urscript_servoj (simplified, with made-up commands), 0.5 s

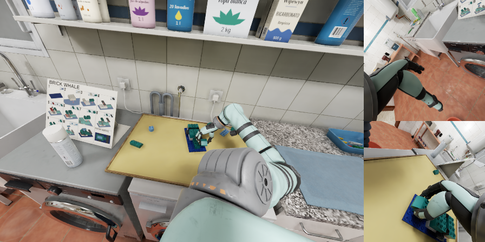R joints -39 38 60 106 127 -107 -26, 128 -573 938, 0 1 -100, 91 41 0, 27, tips 13 19 104, 20 58 106, 6 58 105. L joints 76 54 -53 106 90 -105 96, 541 148 1095, 0 0 -100, -100 0 0, 81, tips 13 10 103, 18 -89 104, 3 -90 105. Torso joints 290. Base. Head -66 36. Camera 68 -82 1432, 28 -74 -61, -91 -41 7
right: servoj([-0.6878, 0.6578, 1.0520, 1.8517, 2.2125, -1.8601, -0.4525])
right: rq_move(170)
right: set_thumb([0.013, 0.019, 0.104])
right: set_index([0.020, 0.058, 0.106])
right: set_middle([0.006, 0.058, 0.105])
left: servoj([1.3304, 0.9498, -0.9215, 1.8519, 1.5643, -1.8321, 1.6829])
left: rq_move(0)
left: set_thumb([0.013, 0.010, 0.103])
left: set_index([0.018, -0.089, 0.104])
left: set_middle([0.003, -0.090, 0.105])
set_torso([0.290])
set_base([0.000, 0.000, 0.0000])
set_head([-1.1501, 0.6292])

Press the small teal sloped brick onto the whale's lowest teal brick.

right: servoj([-0.5302, 0.8457, 0.9590, 1.5730, 2.2474, -1.9112, -0.5771])
right: rq_move(217)
right: set_thumb([0.014, 0.033, 0.101])
right: set_index([0.019, 0.050, 0.104])
right: set_middle([0.005, 0.051, 0.103])
left: servoj([1.3298, 0.9537, -0.9204, 1.8567, 1.5663, -1.8327, 1.6846])
set_base([0.000, 0.000, -0.0001])
